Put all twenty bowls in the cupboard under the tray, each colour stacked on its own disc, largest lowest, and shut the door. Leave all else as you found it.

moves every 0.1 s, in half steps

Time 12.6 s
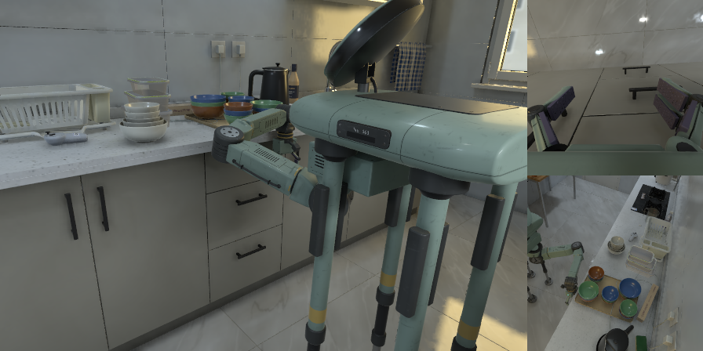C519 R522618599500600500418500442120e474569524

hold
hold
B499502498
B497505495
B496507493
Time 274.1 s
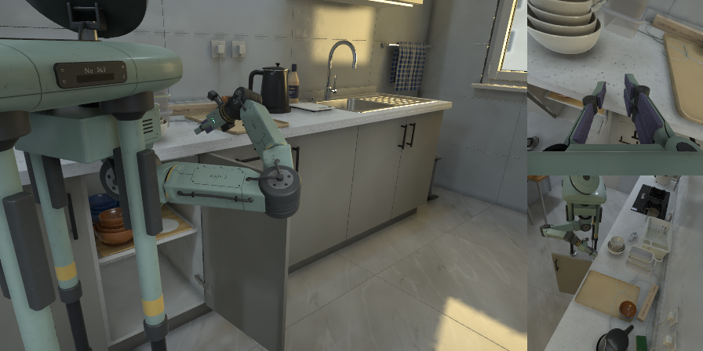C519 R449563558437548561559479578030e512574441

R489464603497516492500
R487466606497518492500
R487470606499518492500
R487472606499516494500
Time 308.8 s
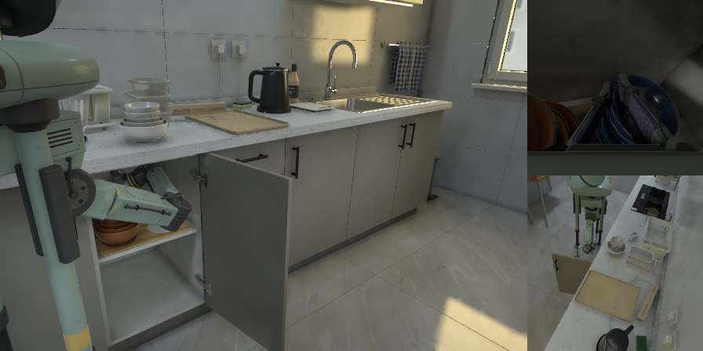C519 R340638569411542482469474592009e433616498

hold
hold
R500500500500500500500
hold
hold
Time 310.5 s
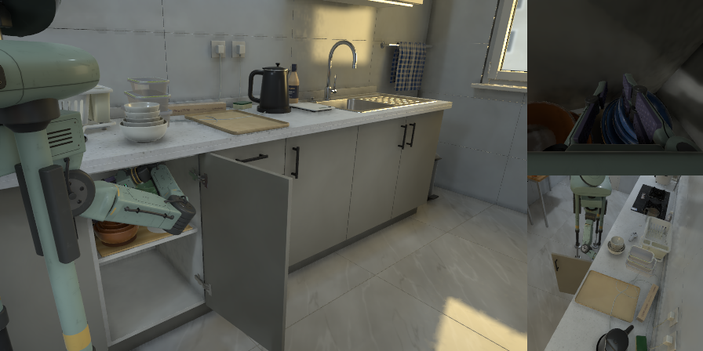C519 R345628565408534482473475593025e437617495

R564484450497512508500
R577494441497516506500
R585498436498520504500
R587498436498520504500
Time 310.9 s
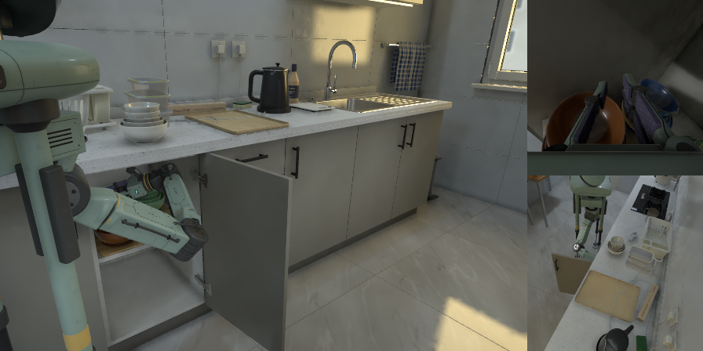C519 R362627552405530495488476596025e449626475

R587496436498520502500
R589494438498522498500
R589488440498524496500
R587482442498526496500
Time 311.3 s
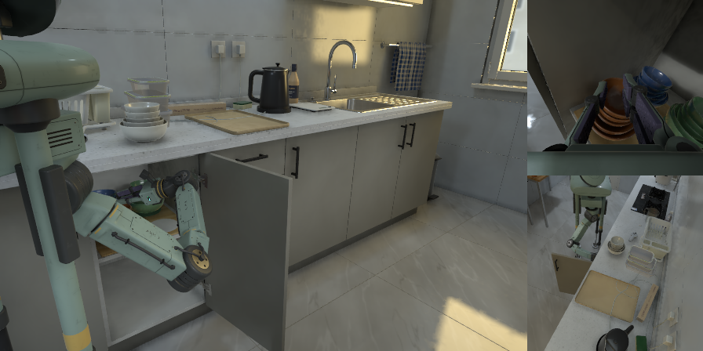C519 R381625539406531512505477597025e455633450

R589476442497528494500
R589470442495528492500
R586466446493528493500
R584460451493530491506
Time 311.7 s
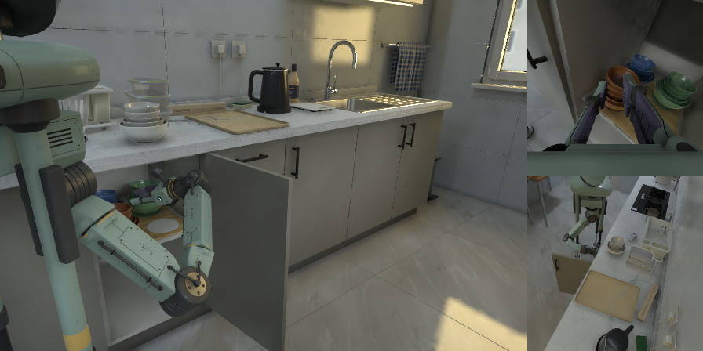C519 R400618527412536533526479594025e458634427

R584452453493530491500
R583442457491532491500
R575434463489532491500
R568424474487532489500
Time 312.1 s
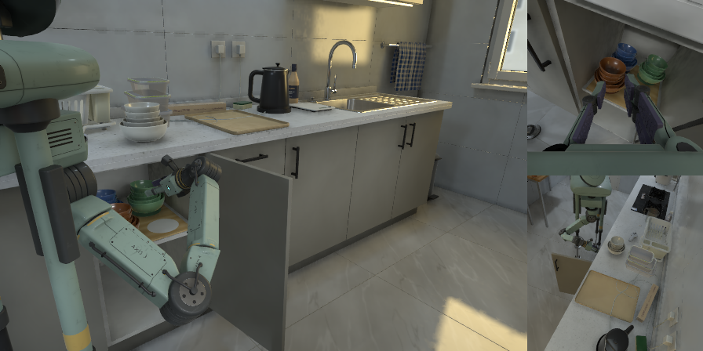C519 R417604519426545550547482586031e462626412

R561414485485532489500
R550410496483532491500
R541410507483532493500
R534406517484532495500
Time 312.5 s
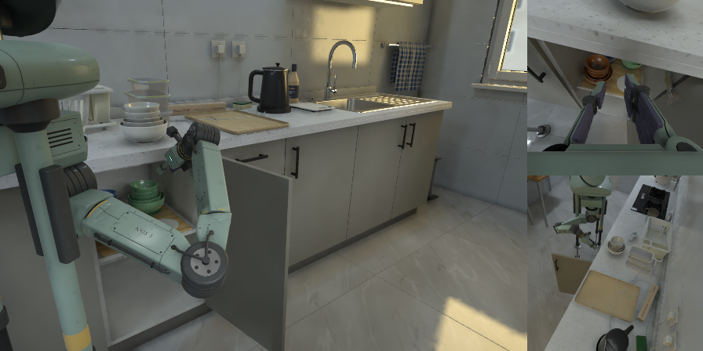C519 R427585518443557559566488574031e473605408

R527408530482530498500
R520410542480532498500
R508416551480530500500
R503418562480530502500
